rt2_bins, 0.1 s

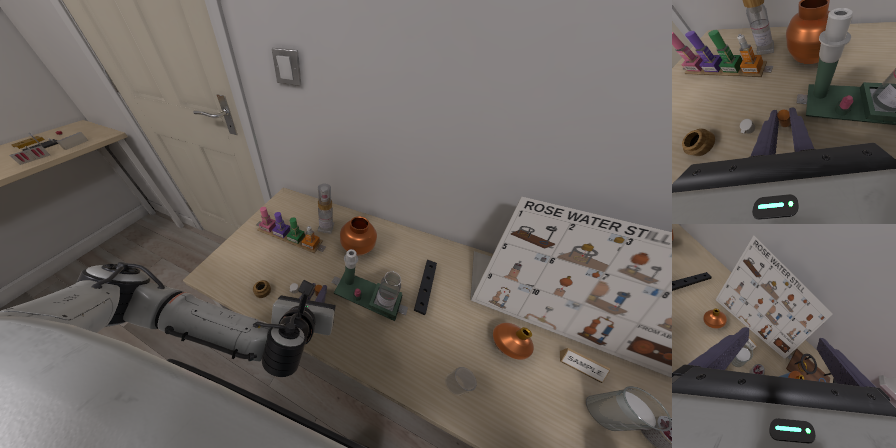R 336 -514 1056, 83 1 -55, 28 -87 41, 128. L 418 176 765, 76 12 -64, 16 -99 0, 21. Base. Head 20 46. Camera 146 27 1341, 66 23 -72, 33 -94 0

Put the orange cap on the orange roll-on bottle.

0 128 128 128 128 128 128 0 130 129 134 128 128 128 254 128 128 128 128 128
